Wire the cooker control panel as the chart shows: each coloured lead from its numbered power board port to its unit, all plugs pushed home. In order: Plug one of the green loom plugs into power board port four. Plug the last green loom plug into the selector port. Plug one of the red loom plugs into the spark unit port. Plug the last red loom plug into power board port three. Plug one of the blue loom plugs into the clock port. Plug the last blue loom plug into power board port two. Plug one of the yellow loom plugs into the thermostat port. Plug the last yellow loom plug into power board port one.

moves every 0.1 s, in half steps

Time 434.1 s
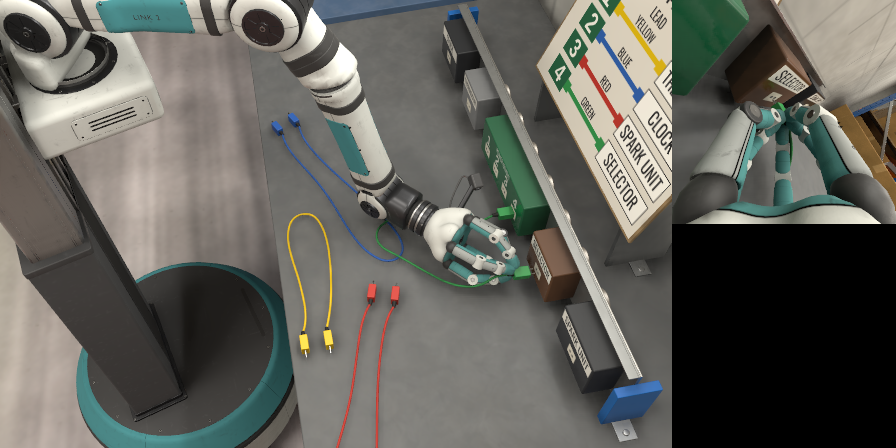C553 R555739404580508440440503420006t500490643i511497646m508507645r491509645l488496646e469639449

R504498501500502500500
R506498502
R508496502
R509496505
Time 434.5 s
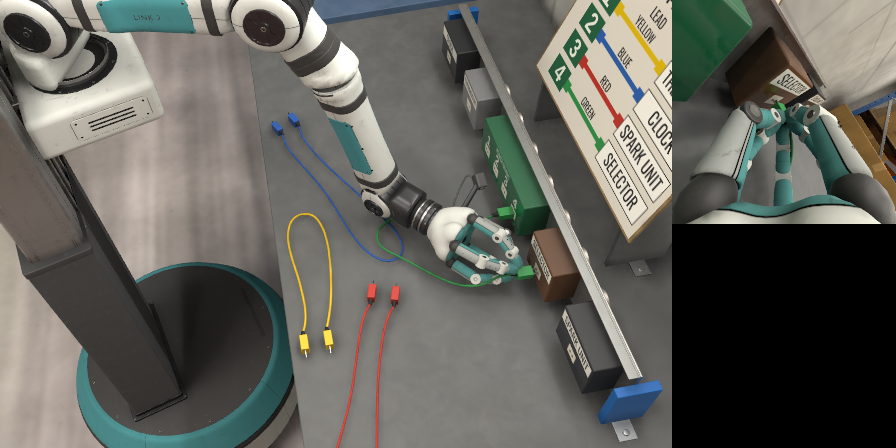C553 R556739404579508439438503421006t500490643i511497646m508507645r491509645l488497646e470639449

R513498506i488503493
R517500507
R518498510t500501500i491502495m494496496r505496497l509501495
R518498510t500499501i493501496m495497498r504497498l507501497
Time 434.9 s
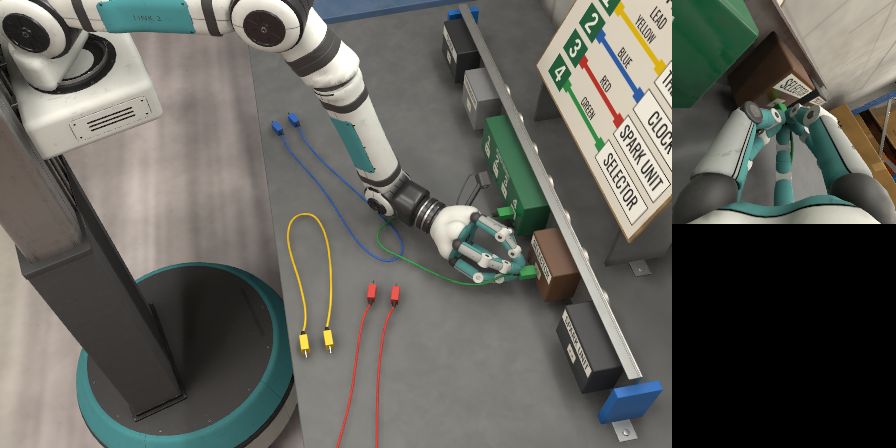C553 R558739404578508438438503422007t500491643i510498646m508509645r491510645l489498645e470640450

R517498507m495496497
hold
R507498498i493500497l506500497
R503496497
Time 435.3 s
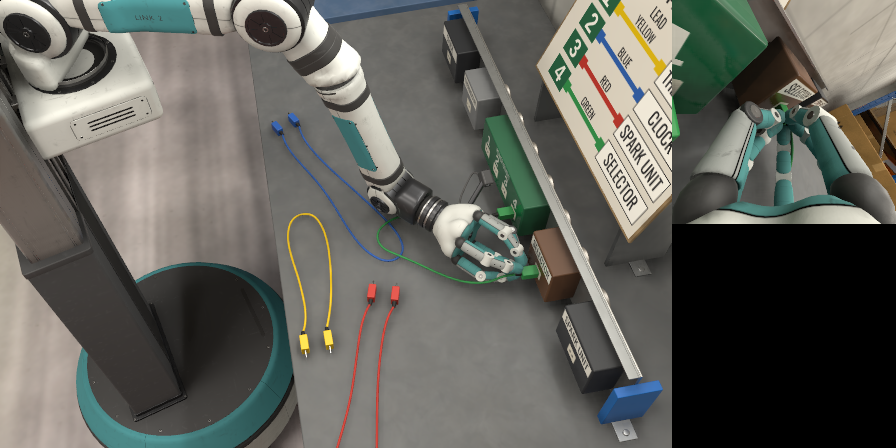C553 R559739405578508438438503422009t500490644i509499645m508511646r491512646l490498645e470641451

hold
hold
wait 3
R499496498
R495494496
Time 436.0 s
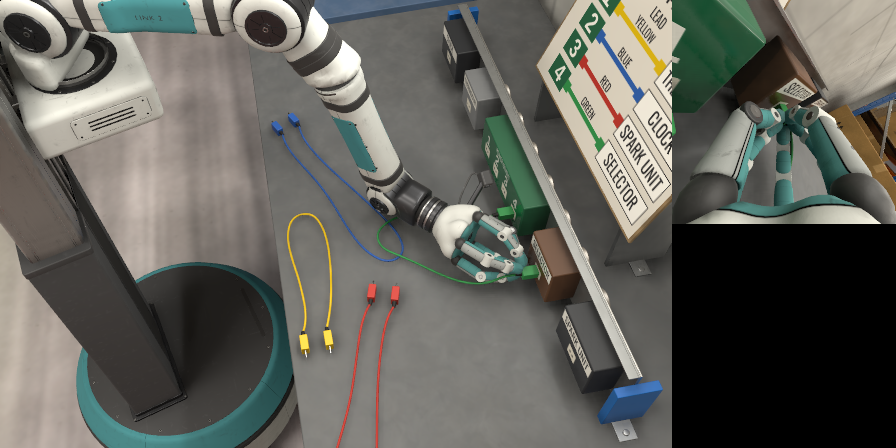C553 R559739405579508439439503421009t500490644i509498646m508510646r491511646l490497645e470640450

R495494496t500501499i493501496m495494496r505495496
R494496498r506495496l507502496
Rt500499500i497500497m497498498r504498497l503501497
R494496500t500494502i504498500m501505501r501503500l497499500
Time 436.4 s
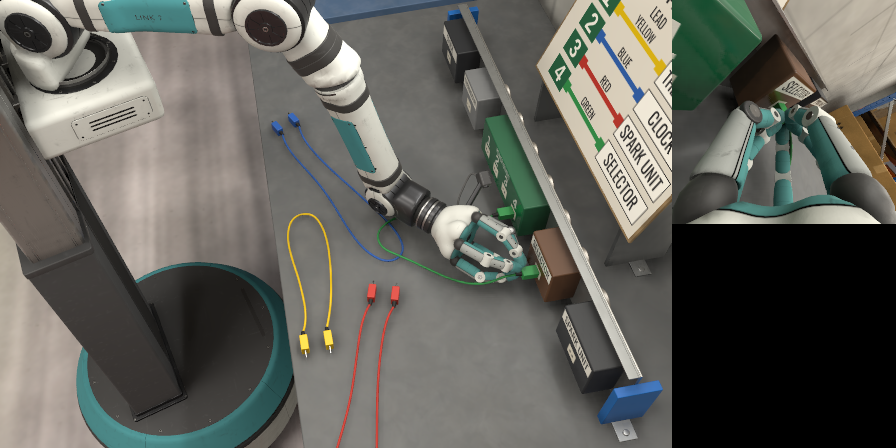C553 R558739405579508439439503421006t500489644i509498646m507507644r490509645l490497645e470640450

Rt500491503i509496501m505509502r498506501l492497501
Ri509497501m506510503r498507502l492497502
Rr498508502l494498501
Rm502503501r499508502
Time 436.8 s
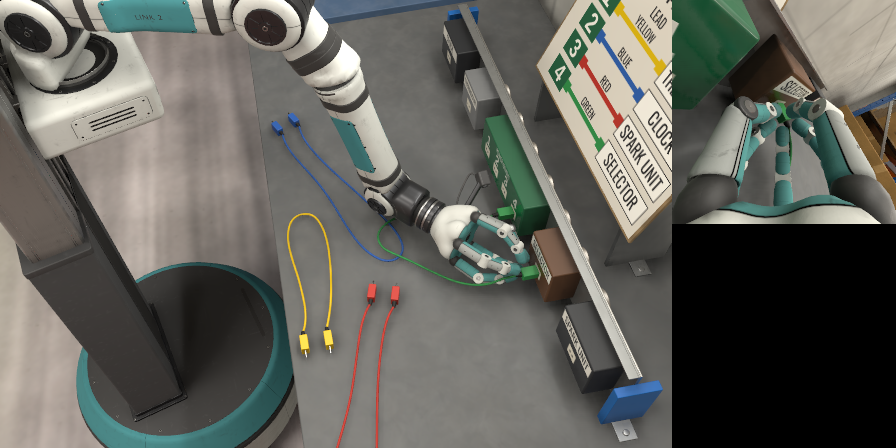C553 R558739405579508439439503421021t500481646i518494646m511515646r488513646l482494647e470640450

Rt500499500
Rr500507501
R496498501
R492498506
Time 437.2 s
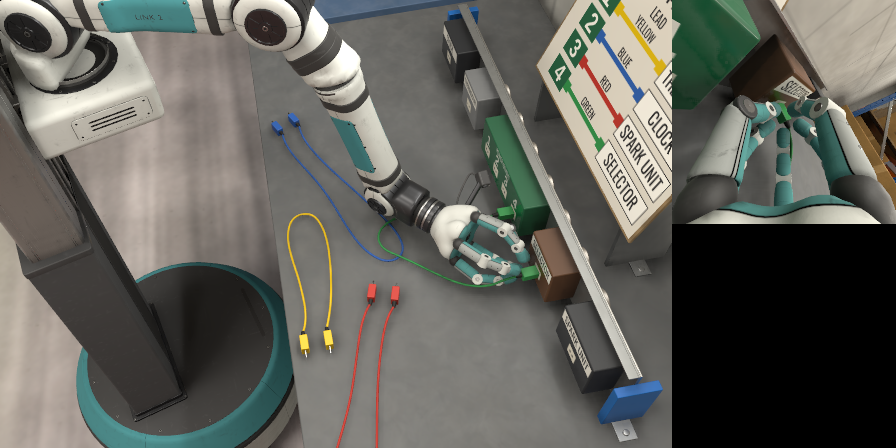C553 R558739405579508439439503421024t500480646i519494646m512516647r487516646l481494646e470640450

R486496512r501506502
R480494519
R475488522r501502501
R470476518r500498500
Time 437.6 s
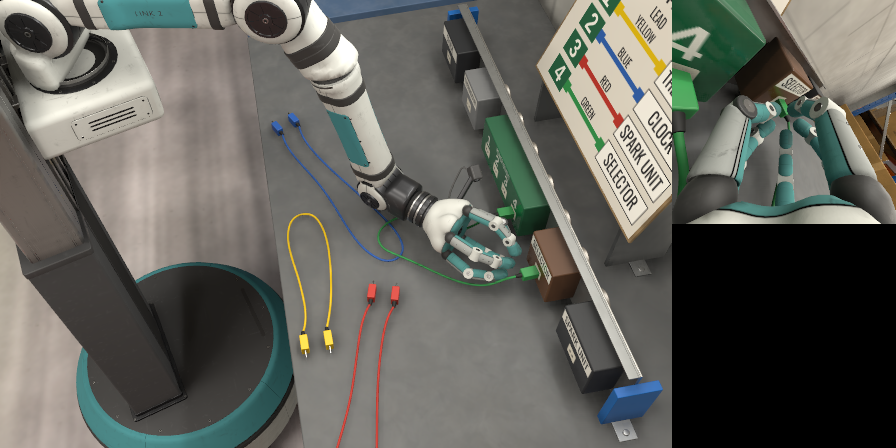C553 R554738408579508439439503421027t500480646i519494646m512516647r488521648l481494646e470637452

R466466515499500502500r500496499
R474470509505498512500r500496499
R484482504512498522500r500497499
R487486500514498529500
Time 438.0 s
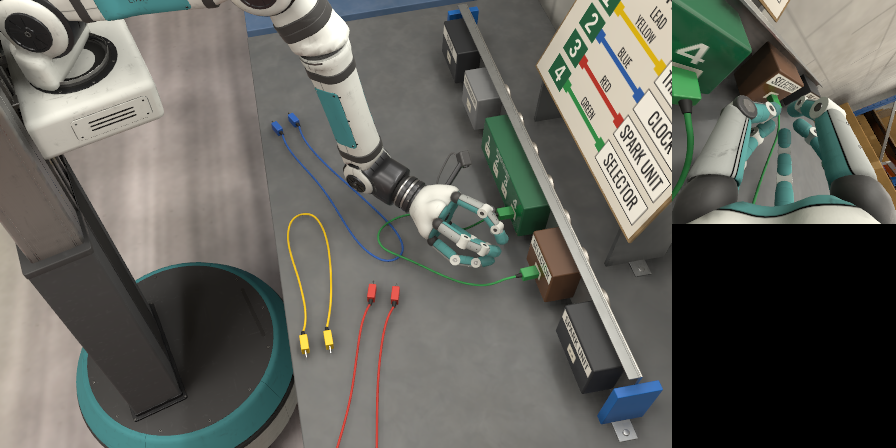C553 R549733410579517441440501420025t500480646i519494646m512516647r488517647l481494646e468625453

R487488500516498532500
R488488498517496532500
R486488498518496530500
R482488497521496529500
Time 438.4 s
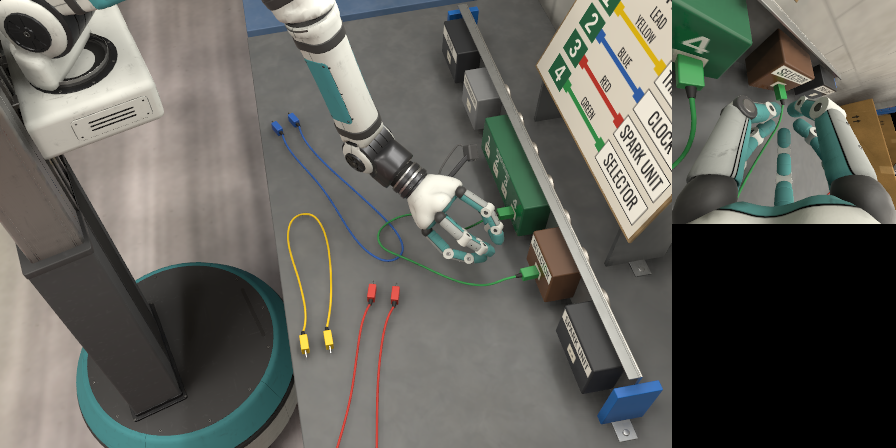C553 R546731410573542446442497419025t500480646i519494646m512516647r488517647l481494646e463611451

R482490499521494529500
R480490498521494529500
R480492496522492530500
R480492496523492528500
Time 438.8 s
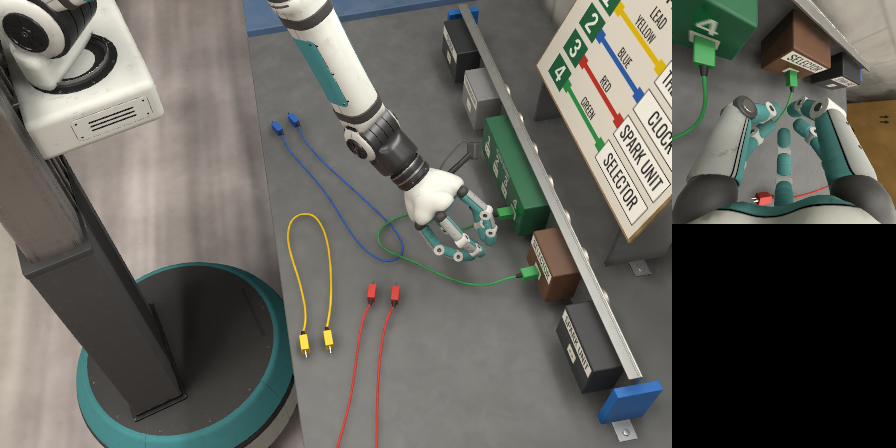C553 R542731410564565458447498415025t500480646i519494646m512516647r488517647l481494646e456600448

R478494496524492526500
R478494496524490526500
R481494494526488525500
R481496494527488523500
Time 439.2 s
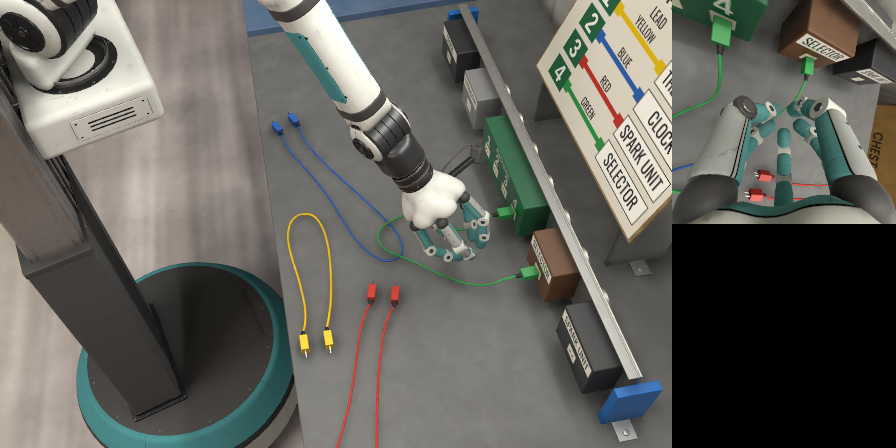C553 R538730410552582476453504412025t500480646i519494646m512516647r488517647l481494646e451594443

R479498494527488523500
R478500496527488521500
R480500496528486519500
R481500494528486519500
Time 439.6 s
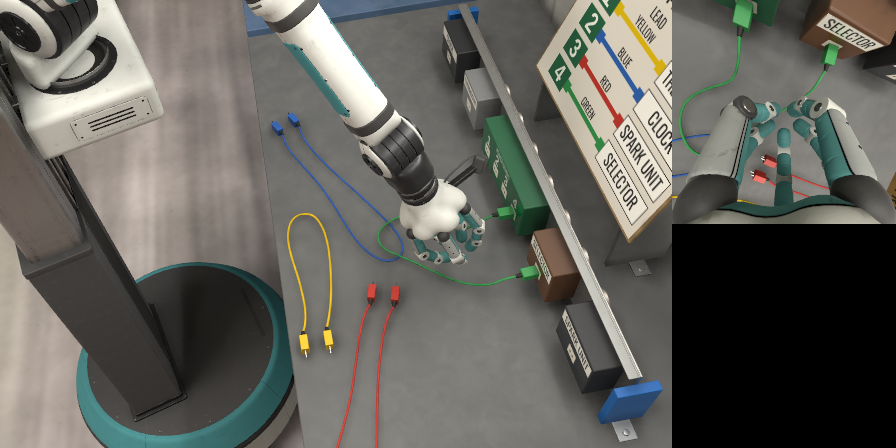C553 R533731409539592497460515409025t500480646i519494646m512516647r488517647l481494646e449595437

R483500495528484517500
R485502495529484515500
R487504496530484513500
R489502497530482511500
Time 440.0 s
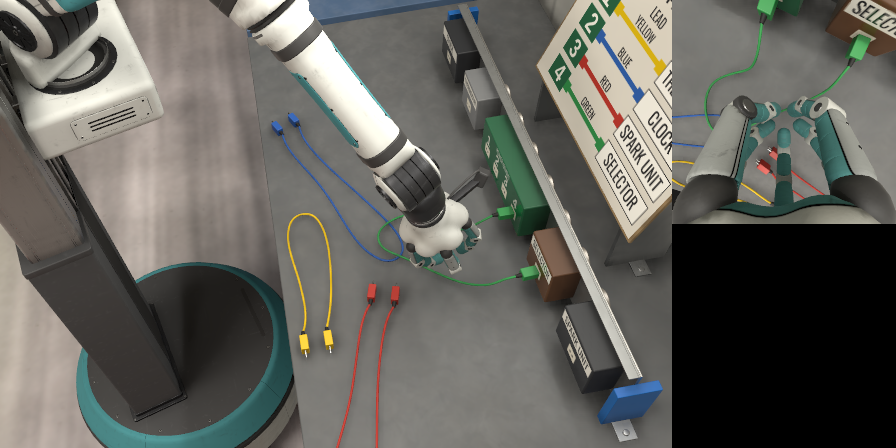C553 R530732409527594521468530410025t500480646i519494646m512516647r488517647l481494646e450601430

R489504497530480511500
R490506497529480509500
R492506500527480506500
R494506500528478504500
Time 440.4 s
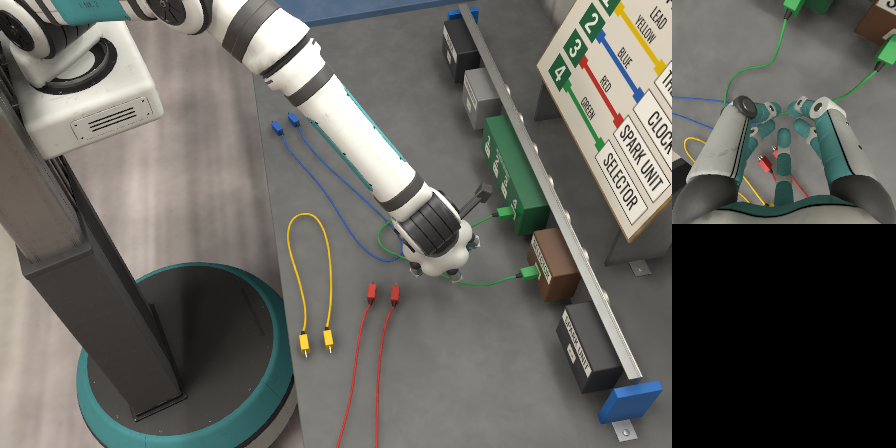C553 R528733409516588544479547414025t500480646i519494646m512516647r488517647l481494646e452612423

R496506501526478504500
R496502499516488503500
R498498499506496500500
hold
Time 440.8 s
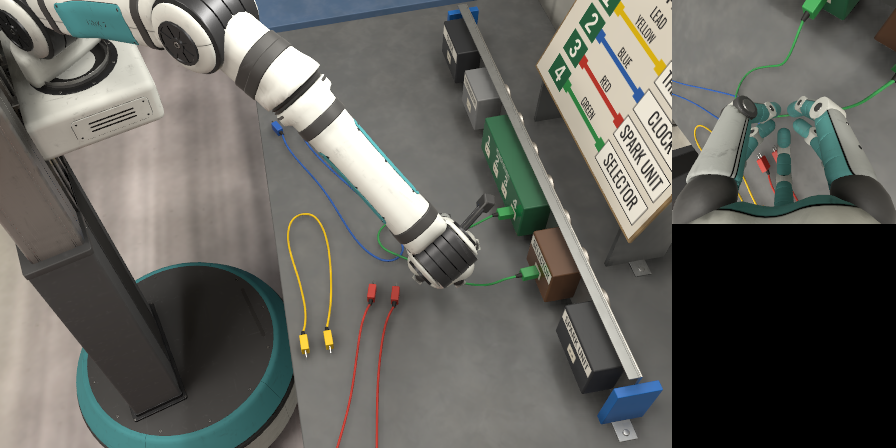C553 R528734409509582557487557419025t500480646i519494646m512516647r488517647l481494646e454622419

hold
R498498501 B499500500
B492497500
B478491500
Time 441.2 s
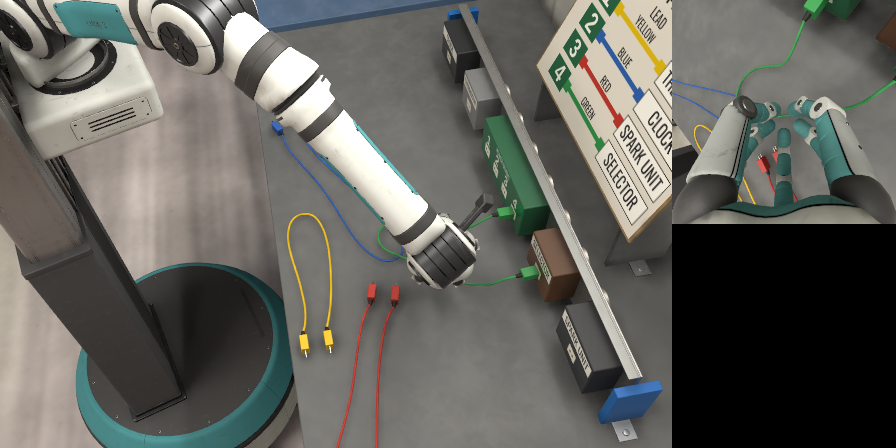C553 R527734409509582557487557419025t500480646i519494646m512516647r488517647l481494646e453622418

B464486500
R492496493 B454483500
B451482500
B455483500
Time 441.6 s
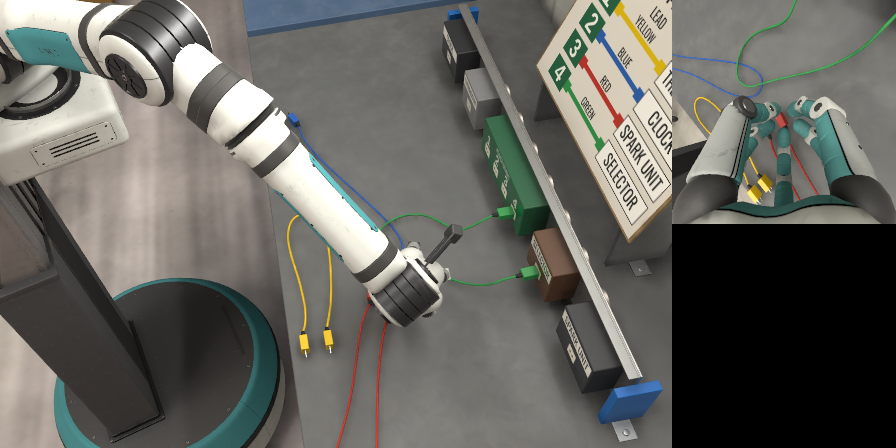C553 R513733393510582557487558419025t500480646i519494646m512516647r488517647l481494646e439621404

B465486500
B479491500
hold
hold
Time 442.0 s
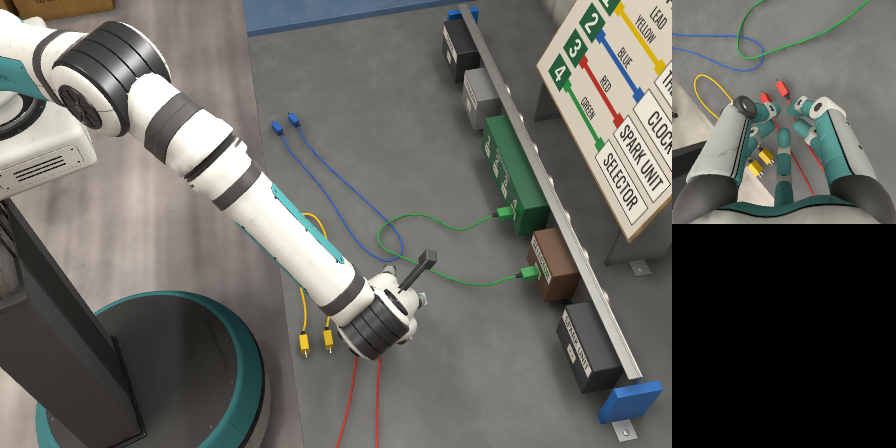C553 R505733385510582557487558419025t500480646i519494646m512516647r488517647l481494646e432622396

hold
hold
hold
hold
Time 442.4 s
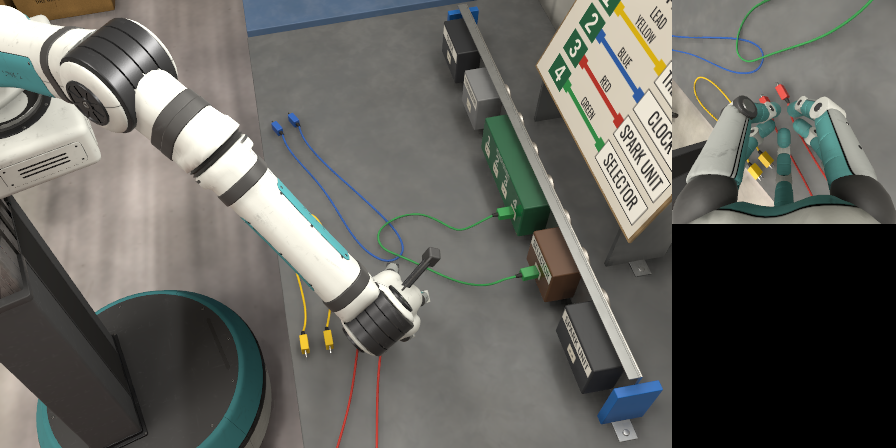C553 R506734386509582557487557419025t500480646i519494646m512516647r488517647l481494646e432622396

hold
hold
R498506501
R498512499
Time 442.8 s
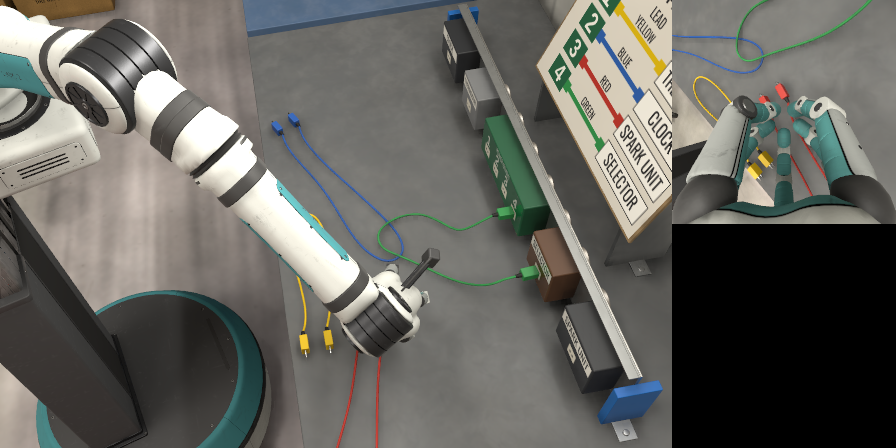C553 R506734386509582557487557419025t500480646i519494646m512516647r488517647l481494646e432622396

R498516499
R498514499
R498512501
R498510501
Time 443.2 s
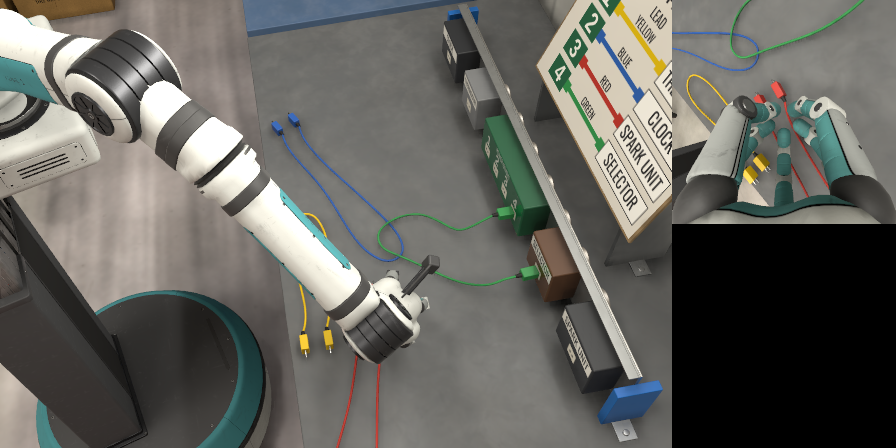C553 R506738386509582557487557419025t500480646i519494646m512516647r488517647l481494646e433625396

R498506501
R498502501
hold
hold
hold
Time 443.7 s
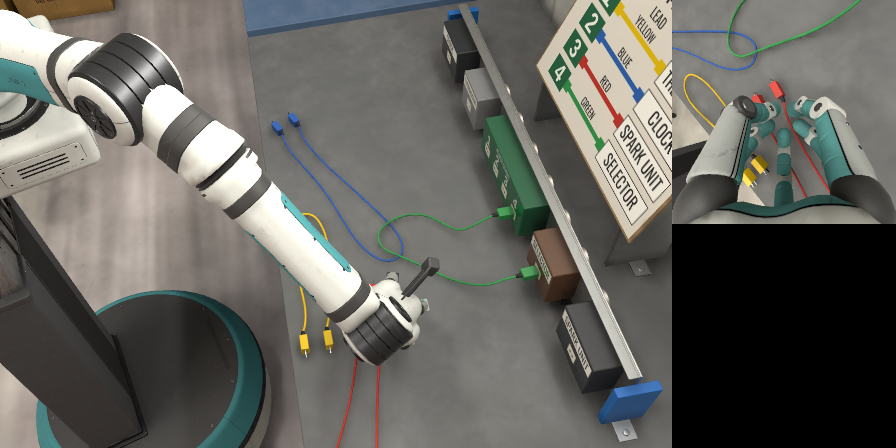C553 R506739386509582557487557419025t500480646i519494646m512516647r488517647l481494646e433626396

R503504532
R507514559
R507524554
R504528535498500499500
